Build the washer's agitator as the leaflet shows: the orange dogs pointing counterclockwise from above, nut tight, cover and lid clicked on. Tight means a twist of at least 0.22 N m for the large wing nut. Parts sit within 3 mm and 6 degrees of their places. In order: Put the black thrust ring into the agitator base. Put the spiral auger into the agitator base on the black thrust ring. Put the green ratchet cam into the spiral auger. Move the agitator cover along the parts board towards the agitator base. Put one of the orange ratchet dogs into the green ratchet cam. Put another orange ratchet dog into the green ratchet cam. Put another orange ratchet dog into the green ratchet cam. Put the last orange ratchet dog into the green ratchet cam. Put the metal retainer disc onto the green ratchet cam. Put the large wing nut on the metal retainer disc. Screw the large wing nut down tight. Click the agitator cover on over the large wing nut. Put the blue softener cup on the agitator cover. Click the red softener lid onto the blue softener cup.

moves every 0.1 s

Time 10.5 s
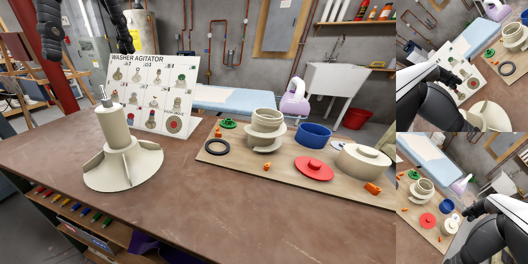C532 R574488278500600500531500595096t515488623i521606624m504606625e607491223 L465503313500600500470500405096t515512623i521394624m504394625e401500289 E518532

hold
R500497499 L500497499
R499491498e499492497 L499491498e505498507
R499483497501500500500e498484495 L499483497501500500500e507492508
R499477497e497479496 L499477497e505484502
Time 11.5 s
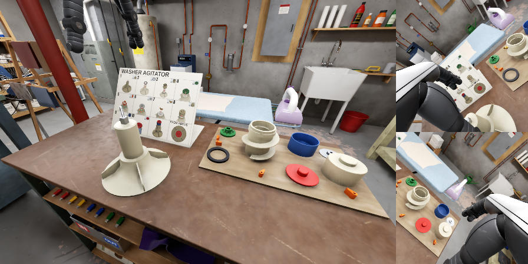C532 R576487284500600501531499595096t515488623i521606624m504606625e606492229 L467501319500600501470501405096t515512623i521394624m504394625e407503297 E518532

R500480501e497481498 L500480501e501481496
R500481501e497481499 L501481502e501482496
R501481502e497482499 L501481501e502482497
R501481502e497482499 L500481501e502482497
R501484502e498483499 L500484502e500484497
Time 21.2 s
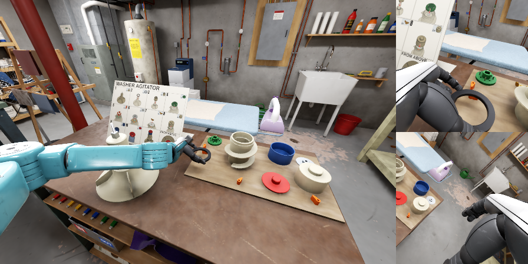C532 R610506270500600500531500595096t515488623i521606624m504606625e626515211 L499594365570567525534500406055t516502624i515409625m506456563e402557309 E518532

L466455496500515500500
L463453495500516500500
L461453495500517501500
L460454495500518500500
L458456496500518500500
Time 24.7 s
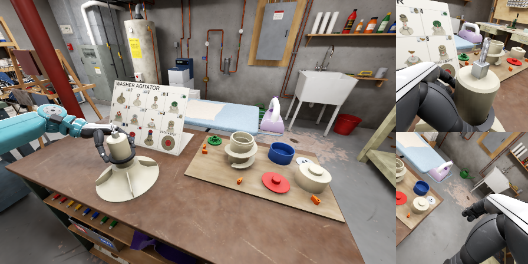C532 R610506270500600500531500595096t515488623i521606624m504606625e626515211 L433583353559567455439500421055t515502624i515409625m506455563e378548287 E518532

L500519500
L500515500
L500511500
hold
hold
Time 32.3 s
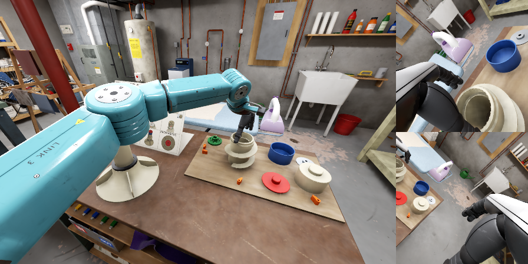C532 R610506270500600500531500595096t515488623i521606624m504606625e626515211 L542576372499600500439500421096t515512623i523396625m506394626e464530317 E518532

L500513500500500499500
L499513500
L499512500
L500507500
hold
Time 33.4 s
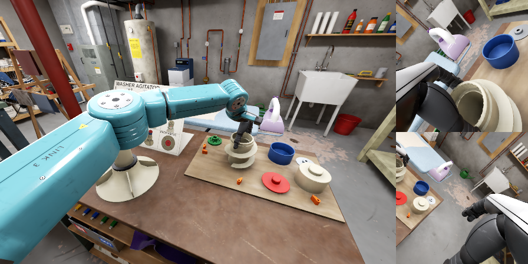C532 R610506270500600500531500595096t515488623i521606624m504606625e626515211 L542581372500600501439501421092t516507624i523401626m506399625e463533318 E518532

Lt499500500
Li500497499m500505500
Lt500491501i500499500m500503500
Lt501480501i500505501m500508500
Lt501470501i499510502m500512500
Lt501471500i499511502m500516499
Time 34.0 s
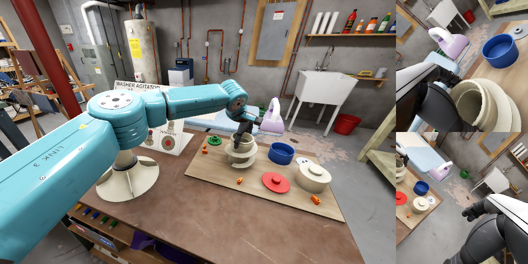C532 R610506270500600500531500595096t515488623i521606624m504606625e626515211 L542582371500600500439500421085t516502624i524401626m506403625e463533318 E518532

Lt500471500i499511502m500518499
L500496501
L501490501
L501485500e502491498
L500484499e502488498
L500487500e501492498
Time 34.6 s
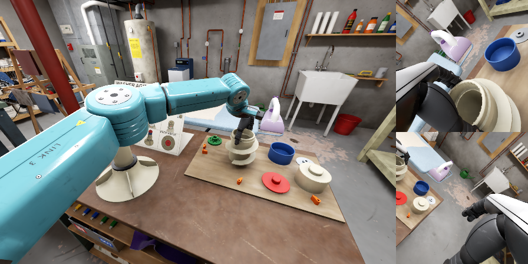C532 R610506270500600500531500595096t515488623i521606624m504606625e626515211 L542578371500600500439500421084t515502624i524402626m506403625e463530317 E518532

L500493500
hold
hold
L493489499500499500500
L485479497500498500500
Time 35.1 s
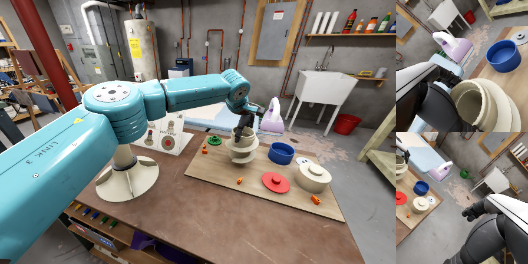C532 R610506270500600500531500595096t515488623i521606624m504606625e626515211 L542575371500600500439500421084t515502624i524402626m506403625e462529317 E518532

L473469495500497500500
L463464493500496500500
L455460492500495500500
L452459491500494500500e456475494
L451459490499494501500e458475490
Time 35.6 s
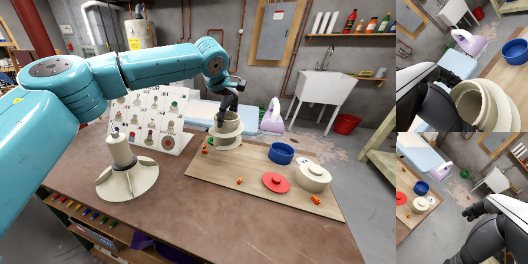C532 R610505270500600500531500595096t515488623i521606624m504606625e626515211 L522555368501600501446502416084t515502624i524402626m506403625e442517316 E518532

L450461490499494501500
L449461490499494500500
L447464490499494500500
L446466490499494500500
L445468489499493501500e463491482
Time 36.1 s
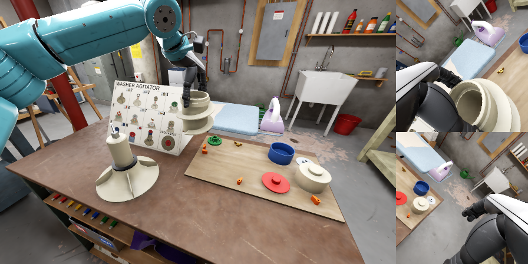C532 R610506271500600500531500595096t515488623i521606624m504606625e626515211 L494536362501600501456501410084t515502624i524402626m506403625e420511310 E518532

L444470489500493501500e464492480
L443472489500493501500
L441476489499493500500
L440479489499493500500
L440482489499493501500
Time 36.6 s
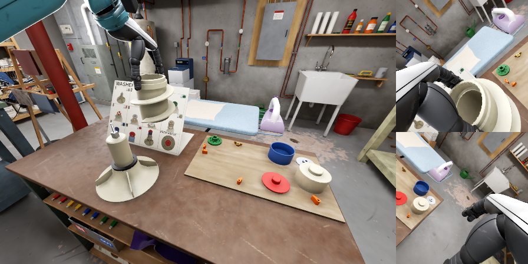C532 R610505270500600500531500595096t515488623i521606624m504606625e626515211 L463523356501600501468501405084t515502624i524402626m506403625e401510299 E518532

L440486488499493501500e470507479
L442492489500493501500e471510479
L448499490500494500500e474514482
L464508493499496500500
L481513497499498501500
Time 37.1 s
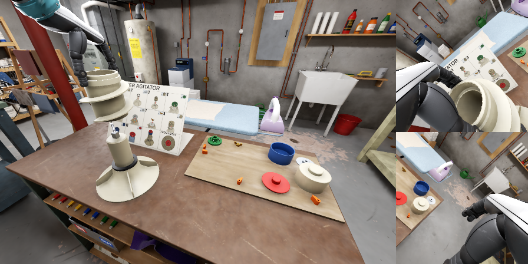C532 R610506270500600500531500595096t515488623i521606624m504606625e626515211 L436521351501600500478500402084t515502624i524402626m506403625e387517290 E518532

L494510499500499501500
L499504500
hold
hold
L500505500
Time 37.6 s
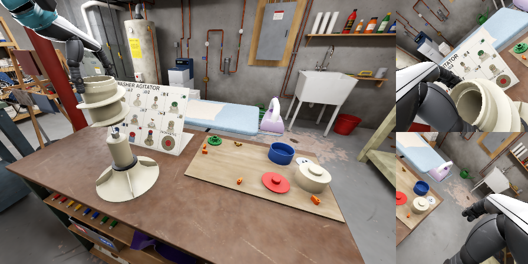C532 R610506270500600500531500595096t515488623i521606624m504606625e626515211 L434524351500600500479500402084t515502624i524402626m506403625e385519289 E518532

L501512500499500500500
L500519500
L500523500
L500524500
L500523499
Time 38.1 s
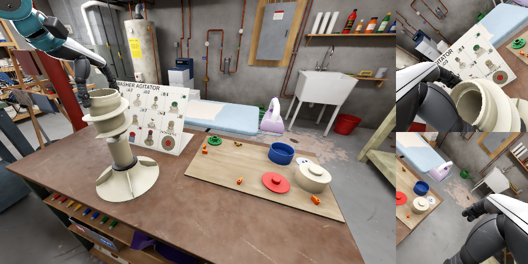C532 R610506270500600500531500595096t515488623i521606624m504606625e626515211 L434534351500600499479499402084t515502624i524402626m506403625e382525288 E518532

L500518500
L500513500
L500511500
L500514500
L500518500
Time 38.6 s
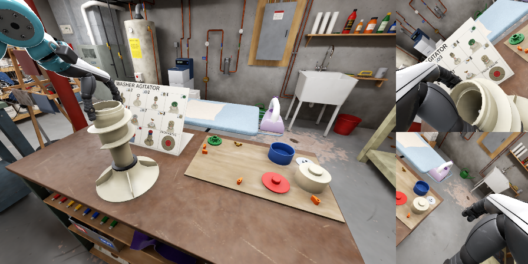C532 R610506270500600500531500595096t515488623i521606624m504606625e626515211 L434543351500600499479499402084t515502624i524402626m506403625e380529286 E518532

L500521500
L500523499
L500524499
L500524500
L500523500
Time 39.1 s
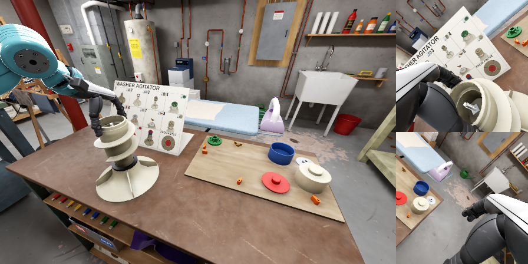C532 R610506270500600500531500595096t515488623i521606624m504606625e626515211 L434555351500600500479500402084t515502624i524402626m506403625e377534284 E518532

L500520500
L500517500
L500512500
L500509500
hold
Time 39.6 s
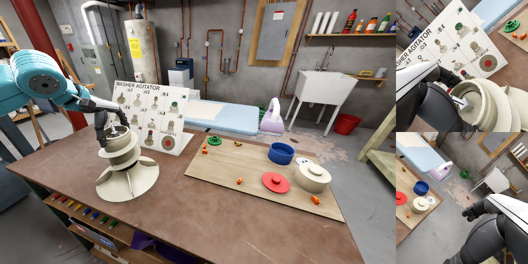C532 R610506270500600500531500595096t515488623i521606624m504606625e626515211 L434564351500600500479499402084t515502624i524402626m506403625e376537282 E518532

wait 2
L500500500t500486501i500505501m500509500
Lt500501500i500501500m500501500
Li500499500m500499500
Lt500501500i500498500m500498500
Lt500501500i500498499m500497500
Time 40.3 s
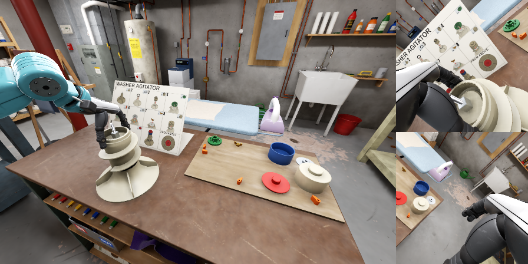C532 R610506270500600500531500595096t515488623i521606624m504606625e626515211 L434564351500600500479500402088t515505624i524400626m506402625e376538282 E518532

Lt500501500i500498499m500497500
Lt500508499i500496499m500492500
Lt500508498i500494498
Li500493497m500495500
Lt500502500i500495498m500499500
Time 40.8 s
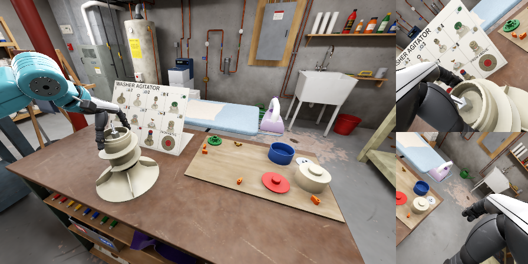C532 R610506270500600500531500595096t515488623i521606624m504606625e626515211 L434564351500600500479499402096t515513623i524397625m506394625e376537282 E518532

Li500497499
Lt500499501
hold
hold
hold
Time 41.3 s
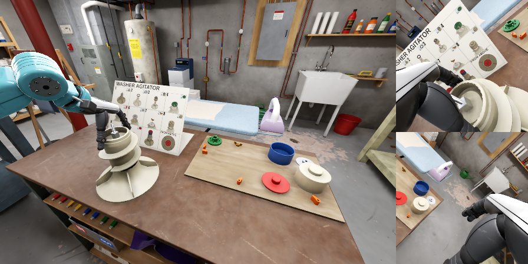C532 R610506270500600500531500595096t515488623i521606624m504606625e626515211 L434564351500600499479499402096t515513623i524395625m506393625e376537282 E518532

hold
L500495499
L500485499
L500477500
L500474501e504489503
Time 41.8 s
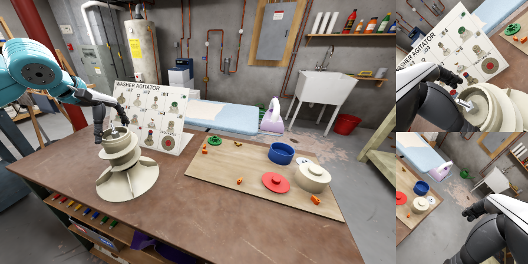C532 R610506270500600500531500595096t515488623i521606624m504606625e626515211 L434557351500600499479499402096t515512623i524395624m506393625e377536283 E518532

L500475500e504487503
L500476500
L500483500
L500491500
hold
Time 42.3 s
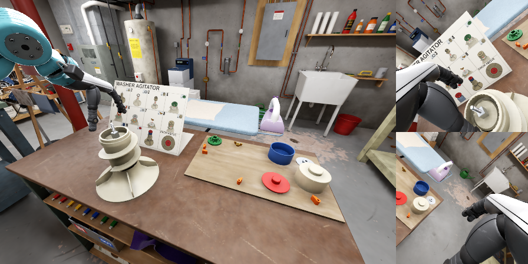C532 R610506270500600500531500595096t515488623i521606624m504606625e626515211 L434548351500600499479499402096t515512623i524395624m506393625e378531285 E518532

L500500500
hold
B502500495
B510501481
B519501463
B525500451
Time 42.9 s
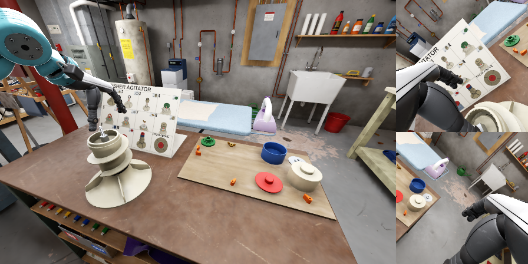C532 R610505270500600500531500595096t515488623i521606624m504606625e626515211 L434548351500600500479500402096t515512623i524395624m506393625e379531285 E518532

B526500451
B520500461
B511500478
hold
hold
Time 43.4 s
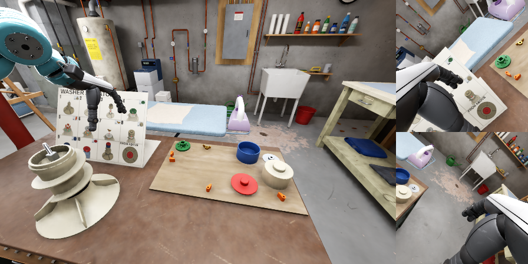C532 R610506270500600500530500595096t515488623i521606624m504606625e626515211 L434549351500600499479499402096t515512623i524395624m506393625e378531284 E518532

hold
hold
hold
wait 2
Lm500502500
Li497499500m499520499
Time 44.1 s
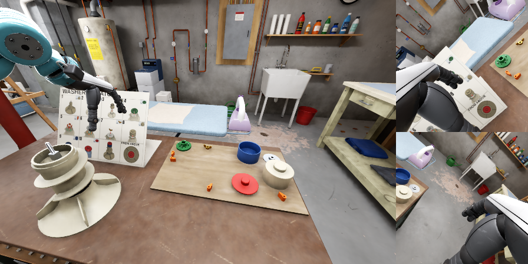C532 R610506270500600500531500595096t515488623i521606624m504606625e626515211 L434549351500600499479499402096t515512623i524395624m506395625e378531285 E518532

Li494499499m498544486
Li492500499m499556462
Lm501543456
Li497500500m501520466
Lm501505485
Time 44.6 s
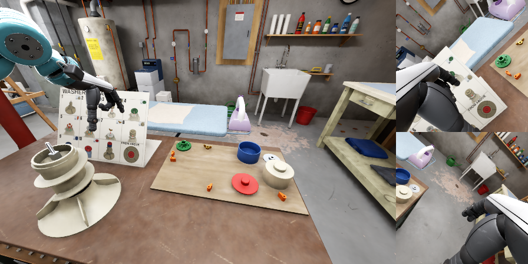C532 R610506270500600500531500595096t515488623i521606624m504606625e626515211 L434549351500600499479499402072t515512623i515394623m506456580e378531285 E518532

Lm500502493
Lt500496501m500500495
L504498504500498500500t500490502i500506502
L511495510500495500500t500487501i500511502
L522499520500491500500t500487500i500512501
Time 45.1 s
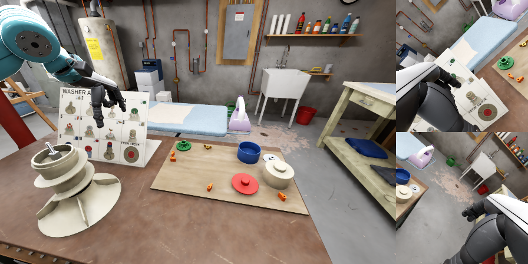C532 R610506270500600500531500595096t515488623i521606624m504606625e626515211 L437547354500600499484499401057t515501625i515403626m506456574e380529287 E518532

L533507529500486500500t500490500i500511500
L539515535500483500500t500489500i500510500
L541521537501481500500t500487500i500512500e543484535
L541527537501481500500t500488500i500512500e546488533
L540531536501482500500t500496500i500511500e549493531
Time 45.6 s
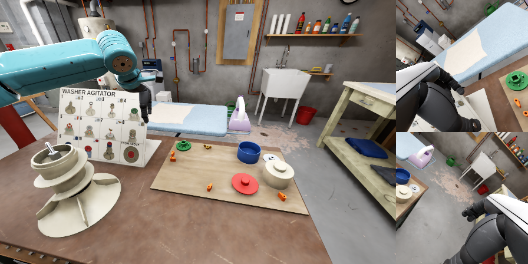C532 R610506270500600500531500595096t515488623i521606624m504606625e626515211 L458558372500600499516499401031t515484625i515420626m506456574e400520304 E518532

L538535534501483500500t500498500i500505500
L536539533501484500500t500498500i500503500
L534542531501485500500
L532544530501485500500t500499500i500504500
L529545526501487500500t500493499i500510499m500500498
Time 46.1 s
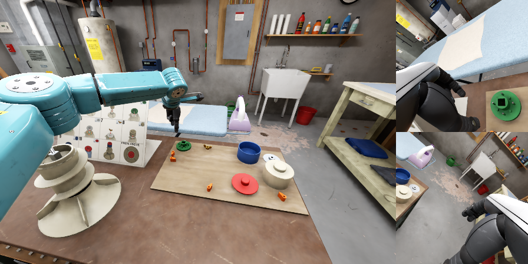C532 R610506270500600500531500595096t515488623i521606624m504606625e626515211 L476579389500600499543499410027t515483625i516425626m506456574e428526318 E518532

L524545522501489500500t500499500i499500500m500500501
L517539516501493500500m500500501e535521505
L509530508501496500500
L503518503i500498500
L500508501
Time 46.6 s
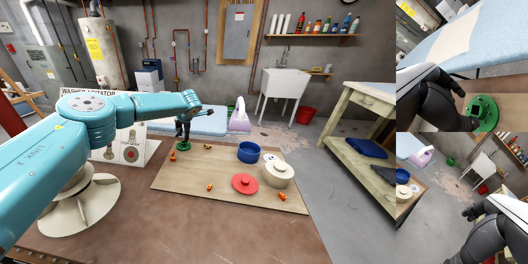C532 R610505270500600500531500595096t515488623i521606624m504606625e626515211 L482594395500600499551499414026t515481625i515425626m506456574e444536321 E518532

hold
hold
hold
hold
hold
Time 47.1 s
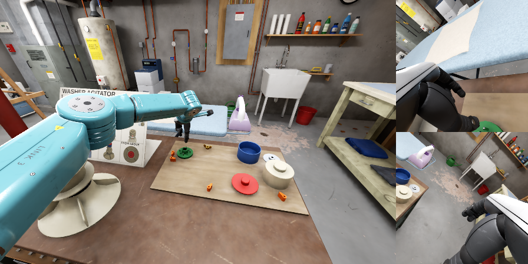C532 R610505270500600500531500595096t515488623i521606624m504606625e626515211 L482595395500600500551500414026t515481625i515425626m506456574e444536321 E518532

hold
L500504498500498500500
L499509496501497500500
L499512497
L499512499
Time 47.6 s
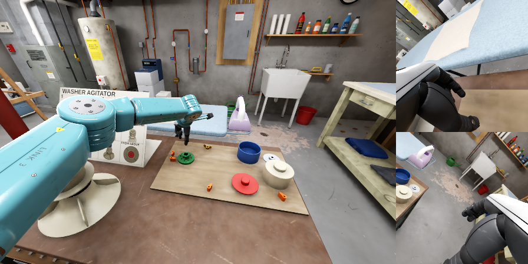C532 R610505270500600500531500595096t515488623i521606624m504606625e626515211 L482598394500600501554500416026t515481625i515425626m506456574e443537321 E518532

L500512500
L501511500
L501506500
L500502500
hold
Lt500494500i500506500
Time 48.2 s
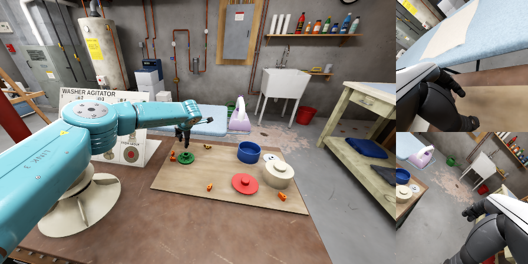C532 R610505270500600500531500595096t515488623i521606624m504606625e626515211 L482602394500600501554500416026t515481625i515425626m506456574e444540321 E518532

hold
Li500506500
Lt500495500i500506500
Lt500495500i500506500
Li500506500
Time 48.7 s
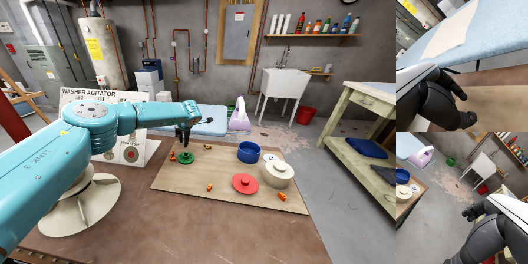C532 R610505270500600500531500595096t515488623i521606624m504606625e626515211 L482602394500600501554500416013t515473625i515434626m506456574e444540321 E518532

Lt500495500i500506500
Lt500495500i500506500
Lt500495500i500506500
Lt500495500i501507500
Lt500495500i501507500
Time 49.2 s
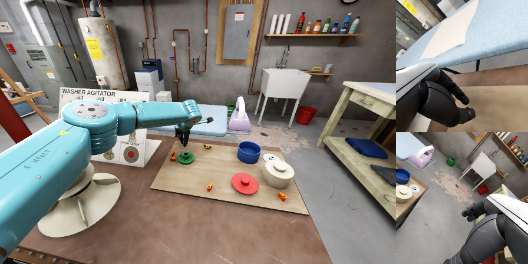C532 R610505270500600500531500595096t515488623i521606624m504606625e626515211 L482602394500600501554500416002t515466625i516443626m506456574e444540321 E518532

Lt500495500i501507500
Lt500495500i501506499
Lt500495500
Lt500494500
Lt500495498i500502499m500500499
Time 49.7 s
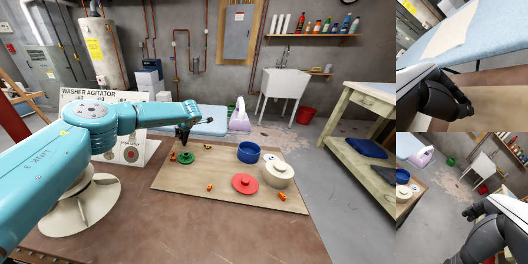C532 R610505270500600500531500595096t515488623i521606624m504606625e626515211 L482602394500600501554500416000t515462625i517450625m506456574e444540321 E518532

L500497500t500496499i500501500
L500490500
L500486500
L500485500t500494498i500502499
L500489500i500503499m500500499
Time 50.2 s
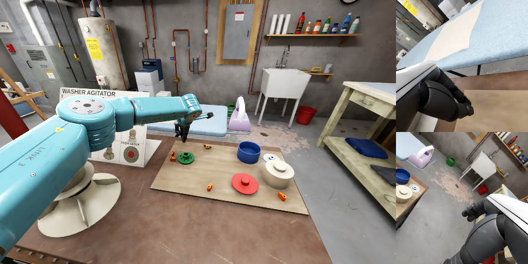C532 R610505270500600500531500595096t515488623i521606624m504606625e626515211 L482597394500600501554500416000t515461625i517449625m506456574e443537321 E518532

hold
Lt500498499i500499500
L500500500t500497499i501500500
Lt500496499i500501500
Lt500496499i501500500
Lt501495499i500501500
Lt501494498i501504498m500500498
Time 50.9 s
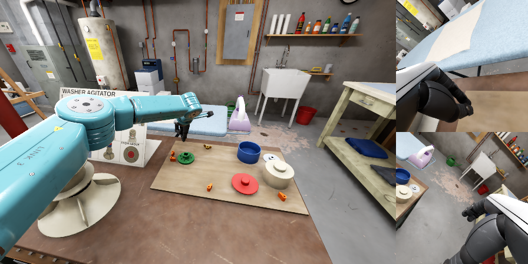C532 R610505270500600500531500595096t515488623i521606624m504606625e626515211 L482596394500600501554500416000t515460625i517448626m506456573e443537321 E518532

L500497498t501496499i500503499
L501489494t500506500i499494501m500501500
L503482485t500518500i498481501m500500502e494484499
L507480471499500500500t500522500i498477500m500500503
L508486461i499481499
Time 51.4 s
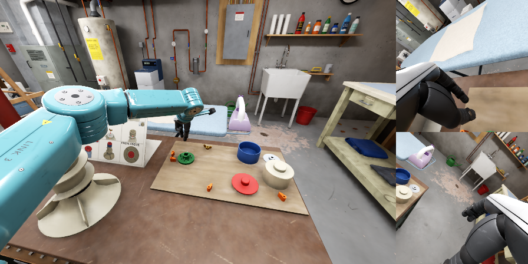C532 R610506270500600500531500595096t515488623i521606624m504606625e626515211 L483591389500600501554501416006t515469625i516439627m506456573e440531320 E518532

L509499460
L507510468499500501500
L504517482
L502518493
L501511498
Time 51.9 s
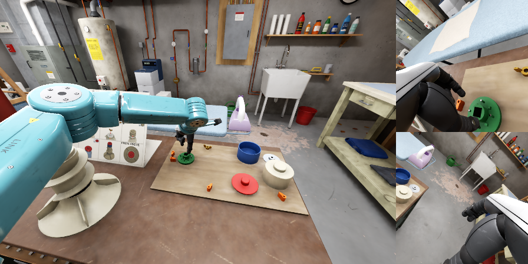C532 R610506270500600500531500595096t515488623i521606624m504606625e626515211 L487594374499600500554500416027t515482624i515424625m506456574e436532320 E518532

hold
L500500500
hold
hold
L499508500500500499500
L499515499e500504501
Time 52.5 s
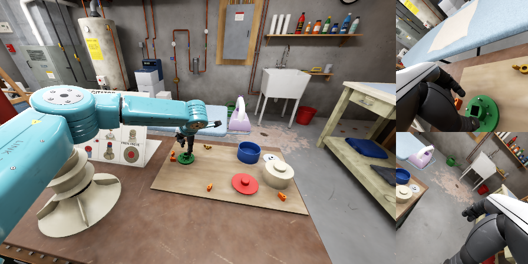C532 R610506270500600500531500595096t515488623i521606624m504606625e626515211 L487596374500600500554500416027t515482624i515424625m506456574e436533320 E518532

L499518499
L500515500
L500509500
hold
hold
Lt500496500i499503500
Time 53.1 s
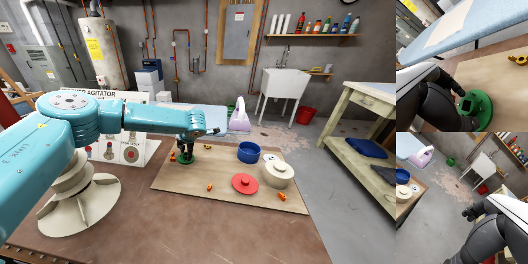C532 R610505270500600500531500595096t515488623i521606624m504606625e626515211 L486602373500600500554500416027t515482624i515424625m506456574e436535320 E518532

Lt500494500i499505500
Lt500494500i500505500
Lt500495500i500506500
Lt500496500i500506500
Lt500496500i500505500
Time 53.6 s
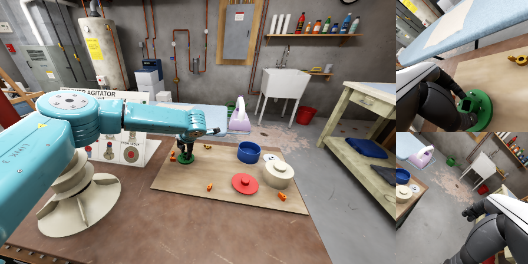C532 R610506270500600500531500595096t515488623i521606624m504606625e626515211 L486602373500600500554500416017t515475625i515431626m506456574e436535320 E518532

Lt500499500
Lt501495499i501507499
Lt501489497i502512497m500500497
Lt501484496i502517495
Lm500500497
Lm500500497
L500499500m500500497
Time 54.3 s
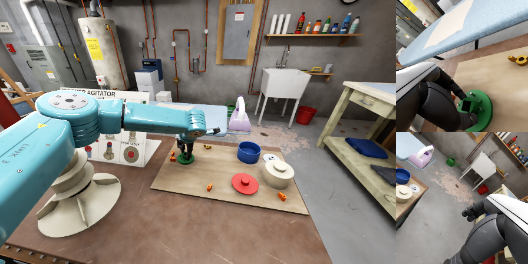C532 R610506270500600500531500595096t515488623i521606624m504606625e626515211 L486602373500600500554500416017t515476625i515432626m506456570e436535320 E518532

L500494500m500500497
L500488500
L500485500m500500497
L500486499
L500492500
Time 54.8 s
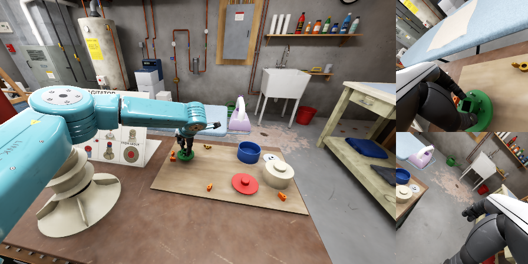C532 R610506270500600500531500595096t515488623i521606624m504606625e626515211 L486596373500600500554500416017t515476625i515432626m506456566e435532320 E518532

Lm500500497
L500500500
hold
L499498500
L496488499500501500500
